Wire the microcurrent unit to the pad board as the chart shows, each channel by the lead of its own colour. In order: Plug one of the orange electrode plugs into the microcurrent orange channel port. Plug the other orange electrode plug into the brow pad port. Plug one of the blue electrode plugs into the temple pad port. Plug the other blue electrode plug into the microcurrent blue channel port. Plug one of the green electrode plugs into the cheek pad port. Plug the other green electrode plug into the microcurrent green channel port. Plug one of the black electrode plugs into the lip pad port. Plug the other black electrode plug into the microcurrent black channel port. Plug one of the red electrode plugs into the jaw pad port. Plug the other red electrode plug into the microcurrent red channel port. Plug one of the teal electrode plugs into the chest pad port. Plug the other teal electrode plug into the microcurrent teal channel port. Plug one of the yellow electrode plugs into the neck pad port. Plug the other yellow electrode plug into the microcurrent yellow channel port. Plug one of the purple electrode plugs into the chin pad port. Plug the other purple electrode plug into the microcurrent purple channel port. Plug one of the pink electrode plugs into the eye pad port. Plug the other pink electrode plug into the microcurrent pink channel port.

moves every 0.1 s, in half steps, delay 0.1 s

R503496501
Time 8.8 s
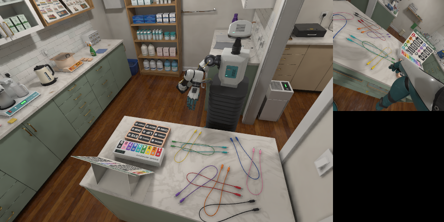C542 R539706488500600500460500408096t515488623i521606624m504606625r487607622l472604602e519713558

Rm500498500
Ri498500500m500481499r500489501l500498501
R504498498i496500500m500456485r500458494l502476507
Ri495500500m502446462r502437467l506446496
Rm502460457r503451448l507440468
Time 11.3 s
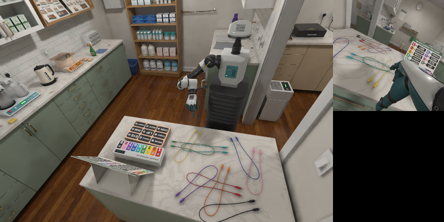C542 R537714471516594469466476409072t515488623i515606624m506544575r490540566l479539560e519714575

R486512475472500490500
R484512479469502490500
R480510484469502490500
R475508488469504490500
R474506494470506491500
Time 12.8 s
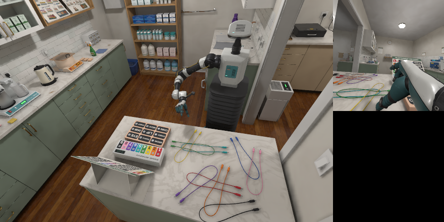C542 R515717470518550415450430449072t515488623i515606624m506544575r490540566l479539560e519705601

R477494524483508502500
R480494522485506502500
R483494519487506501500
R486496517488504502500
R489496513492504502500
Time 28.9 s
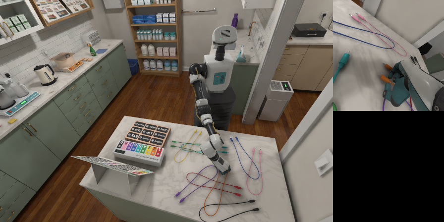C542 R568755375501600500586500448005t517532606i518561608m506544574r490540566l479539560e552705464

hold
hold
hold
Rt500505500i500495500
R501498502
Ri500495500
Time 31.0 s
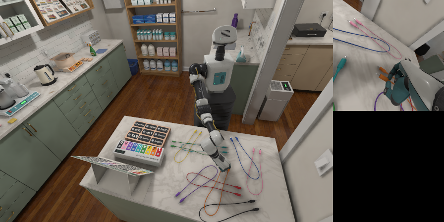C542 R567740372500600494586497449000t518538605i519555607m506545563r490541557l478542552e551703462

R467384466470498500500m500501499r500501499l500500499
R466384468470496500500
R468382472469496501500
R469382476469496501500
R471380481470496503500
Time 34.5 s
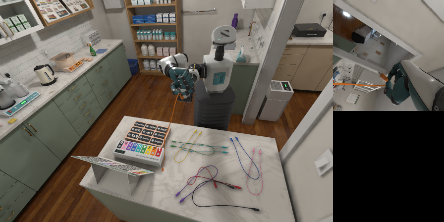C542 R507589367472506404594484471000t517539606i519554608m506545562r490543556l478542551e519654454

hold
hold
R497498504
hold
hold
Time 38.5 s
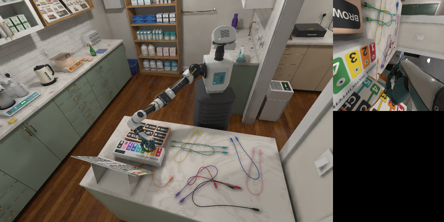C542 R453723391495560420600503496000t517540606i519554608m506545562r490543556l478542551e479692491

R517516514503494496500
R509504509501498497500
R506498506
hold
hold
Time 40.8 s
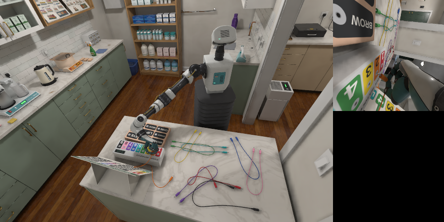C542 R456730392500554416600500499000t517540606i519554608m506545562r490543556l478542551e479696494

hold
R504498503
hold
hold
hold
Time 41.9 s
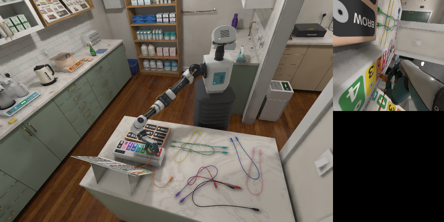C542 R456732392500554416600500499000t517540606i519554608m506545562r490543556l478542551e480696493

hold
hold
hold
R503496501
R504498498
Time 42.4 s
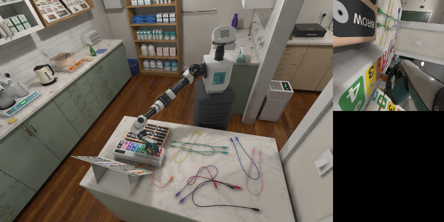C542 R456732392500554416600500499000t517540606i519554608m506545562r490543556l478542551e480696493

R504500500
R506500506
R503498514498500501500
R503494521496500502500
R501490527494500501500
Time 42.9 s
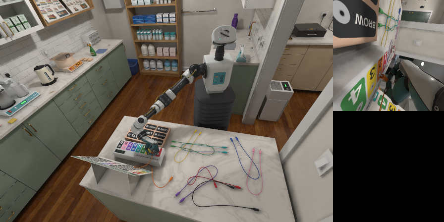C542 R456732393499553415600500499000t517540606i519554608m506545562r490543556l478542551e479697496

R503490530491500500500
R501490531491500500500
R501494531491500500500
R503496526493500499500
R502500520
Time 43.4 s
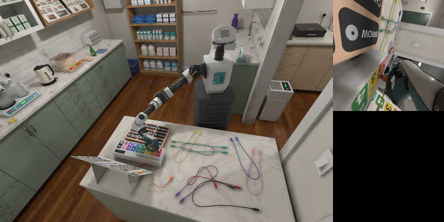C542 R456731399499548412600500499000t517540606i519554608m506545562r490543556l478542551e474697507

R503500510497500499500
hold
R504498503
hold
hold
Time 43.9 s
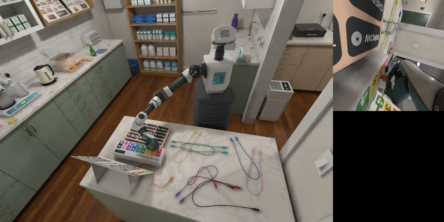C542 R456732400499547412600500499000t516540606i519554608m506545562r490543556l478542551e473697508

R504488503
R503480501
R506478485509500500500
R508484468519500501500
R510490456525500500500
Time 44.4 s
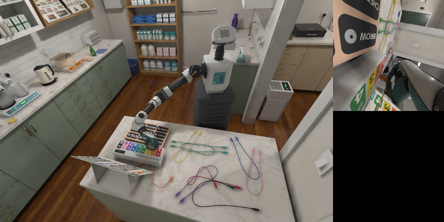C542 R456729398499552414600500499000t517540606i519554608m506545562r490543556l478542551e475697504

R510492456525500500500
R509492470518500499500
hold
hold
hold
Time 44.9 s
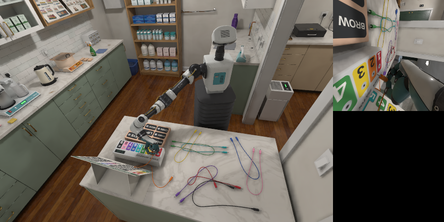C542 R457729392500562421600500499000t517540606i519554608m506545562r490543556l478542551e481694491

hold
hold
R504484503
R501474506
R499474507
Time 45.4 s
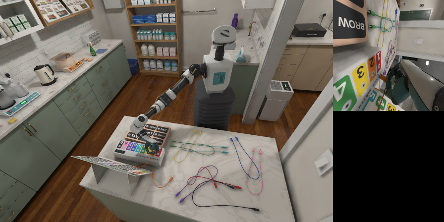C542 R457727392500562421600500499000t517540606i519554608m506545562r490543556l478542551e480694491

R499486507
hold
hold
hold
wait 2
R502502508485500502500
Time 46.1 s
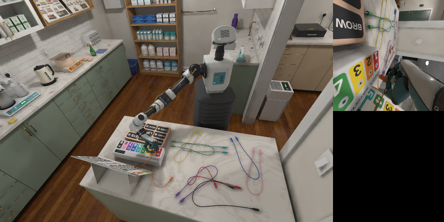C542 R457726392500562421600500499000t517540606i519554608m506545562r490543556l478542551e480694492

R500506512473500501500
R499510514471500502500
R499506510479500500500
R504506503489500501500
R507506496496500500500
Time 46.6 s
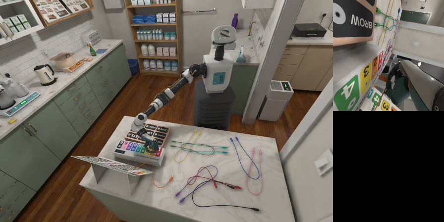C542 R456728393499548412600500499000t517540606i519554608m506545562r490543556l478542551e477697499

R509508495
R507508496
R505506497
R504502500
hold
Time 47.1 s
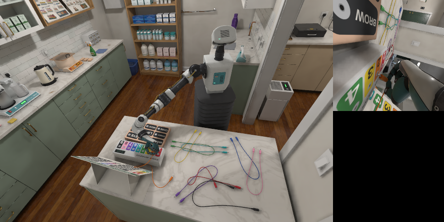C542 R457731392499547412600500499000t517540606i519554608m506545562r490543556l478542551e479697497

hold
hold
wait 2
R504498503
R504500500
R506500499
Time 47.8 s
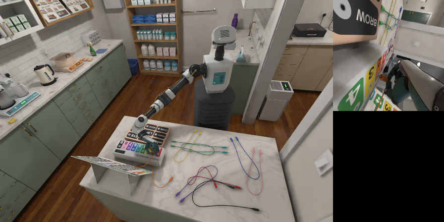C542 R457731392499547412600500499000t517540606i519554608m506545562r490543556l478542551e479697497

R505500502
hold
hold
hold
hold
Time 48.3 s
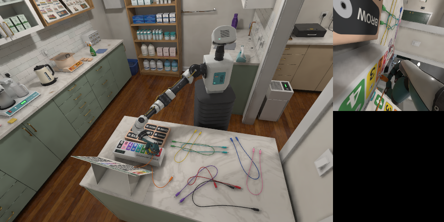C542 R457731391499547412600500499000t516540606i519554608m506545562r490543556l478542551e479698497

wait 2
R503500505
R502498508
R501492513
R501488518
R499490523
R500492525
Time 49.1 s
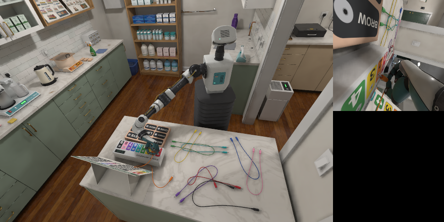C542 R457731394499547412600500499000t516540606i519554608m506545562r490543556l478542551e477698500

R498492526
R500494525
R500498525
R500500521
R502500515
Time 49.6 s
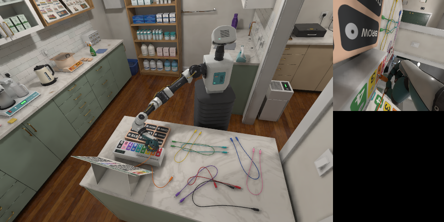C542 R456731399499547412600500499000t516540606i519554608m506545562r490543556l478542551e474697507

R502500508
R503498505
hold
hold
R504490498
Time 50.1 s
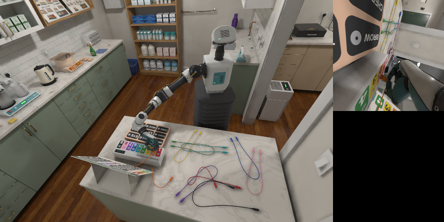C542 R456731400499547412600500499000t516540606i519554608m506545562r490543556l478542551e473697508

R507486492
R511480478
R513480470
R514484467
R514492472
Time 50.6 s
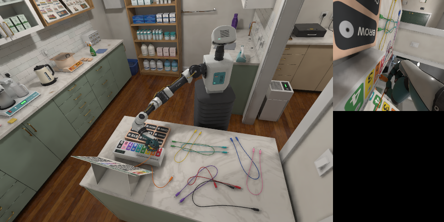C542 R457729395499547412600500500000t516540606i519554608m506545562r490543556l478542551e476697503

R508494482
hold
hold
hold
R499496503
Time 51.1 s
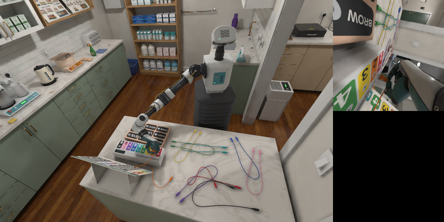C542 R458728392499547412600500499000t516540606i519554608m506545562r490543556l478542551e477698499

R498496501
R498496501
R498498501
R502500499
R505504497
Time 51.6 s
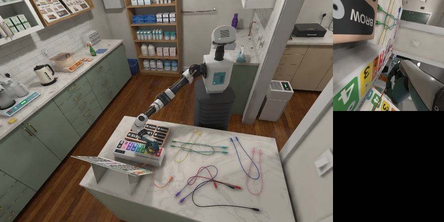C542 R457729392499547412600500499000t516540606i519554608m506545562r490543556l478542551e478697498

R507508496
R507508496
R506506499
R505502502
hold
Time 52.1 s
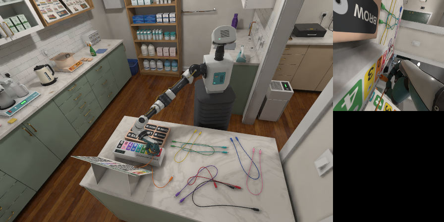C542 R458731391499547412600500499000t516540606i519554608m506545562r490543556l478542551e479698496

hold
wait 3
R502496504
R502500504
R502498508
R501494513
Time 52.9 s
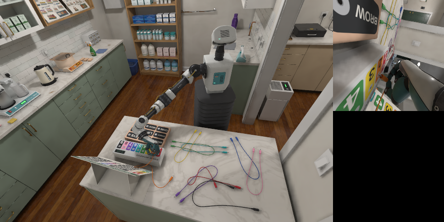C542 R458732391499547412600500499000t516540606i519554608m506545562r490543556l478542551e479698496

R498488522
R495490528
R495494532
R495500532
R495502532
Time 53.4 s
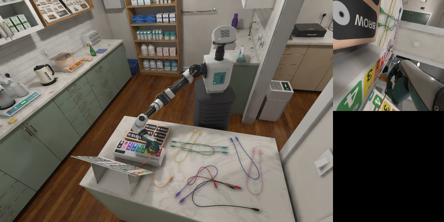C542 R457729394499546411600500499000t515540606i519554609m506545562r490543556l478542551e476697502

R493504533
R492506532
R495508523
R497506515
Rt504513492i503486491
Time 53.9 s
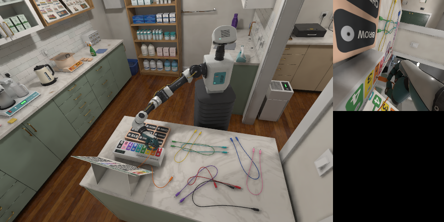C542 R456729400499547411600500499000t515540607i519555609m506545562r490543556l478542551e473696508

hold
R500502504
hold
hold
Rt504515490i503484489
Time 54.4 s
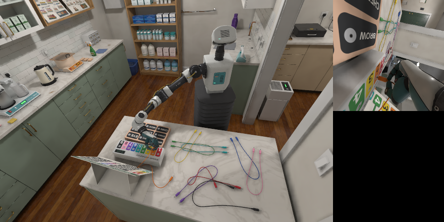C542 R456729400500547412600500500000t515540607i519555609m506545562r490543556l478542551e473696508

R501508506t504517489i504482488
R499514507i504482487
R499518507t505517488
R498518505
R498518505
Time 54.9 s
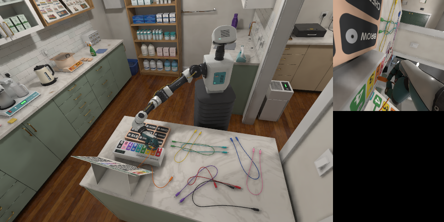C542 R456729400500546411600500500000t515540607i519555609m506545562r490543556l478542551e473696508

R498520505
R498520505503500501500
hold
hold
R502500504
R500502504t504512492i503487491m500499503r500499502l500499501
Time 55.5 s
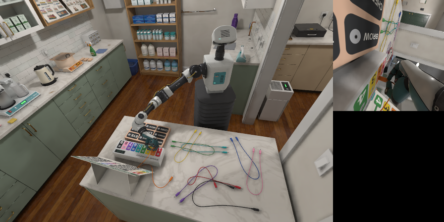C542 R456730400500546411600500500000t515540607i519555609m506545562r490543556l478542551e473697507

Rt503501498i501498496r500498506l501499503
R501500506t502493501i499506498m500499510r500498505l501498507
R502498508t501492502i499507499m500499506r500498507l501499505
Rt501492501i499507500m500500503r500499505
R502494504t500497499i499503500m500500502r500499503l500500502
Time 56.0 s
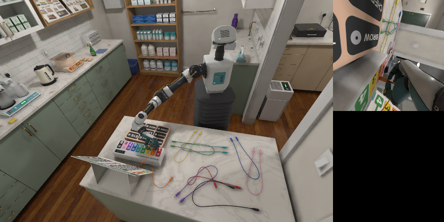C542 R455731401499547412600500500005t517532607i518562608m506544571r490540565l479540557e473696508

Rt500500499r500500501
Ri500499500m500500502l500500502
Rm500500502
hold
R503488510l500499501
R502472524
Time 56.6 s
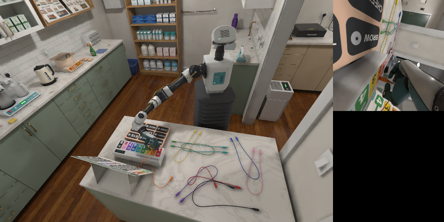C542 R456730401500547412600500500005t518532606i518562608m506543574r490540566l479539559e473696509

R502452540
R501434556
R505422545506502499500
R507422517516504496500
R509430488523506492500
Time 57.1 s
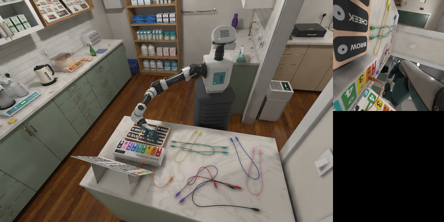C542 R455717410498551414600500498005t518532606i518562607m506543574r490540566l478539560e464681521

R512440475526510490500
R517452472529512486500
R524464473531514485500
R535474472530516484500
R544482469530516484500
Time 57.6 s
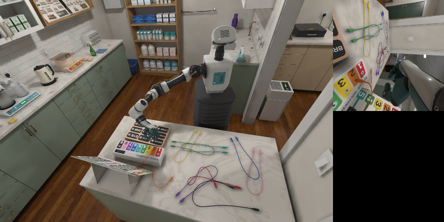C542 R459707404497570429599491487005t518532606i518562607m506543574r490540566l478539560e468687510

R548490471527512483500
R544496476520508487500
R531498485514504492500
R515496494505502497500
hold
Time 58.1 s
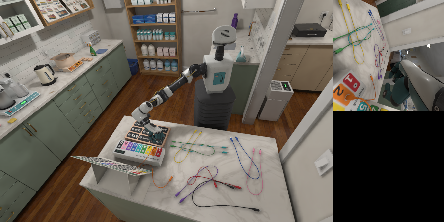C542 R468707399500580440597484479005t518532606i518562607m506543574r490540566l478539560e474692499

hold
hold
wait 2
R503498501
hold
hold
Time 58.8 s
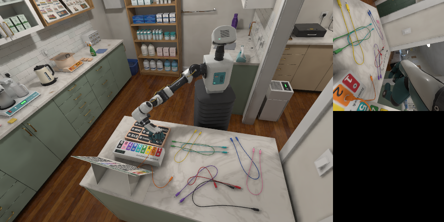C542 R467707399500580440597484479005t518532606i518562607m506543574r490540566l478539560e474692499

hold
B499498502
B497493507
B494486515
B492478523
B489471529
